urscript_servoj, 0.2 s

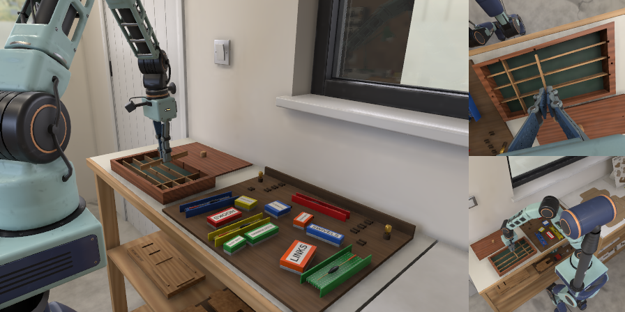R joints -37 33 2 103 -5 41 41, 437 306 79, 8 0 -100, -2 100 0, 3. Torso joints 343. Base. Camera -46 -588 433, 61 72 -34, 76 -65 1
servoj([-0.6496, 0.5676, 0.0263, 1.7977, -0.0901, 0.7172, 0.7208])
rq_move(249)
set_torso([0.343])
set_base([0.000, 0.000, 0.0000])

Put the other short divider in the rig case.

servoj([-0.6663, 0.5578, 0.0212, 1.8226, -0.1013, 0.7000, 0.7339])
rq_move(255)
set_base([0.000, 0.000, -0.0001])
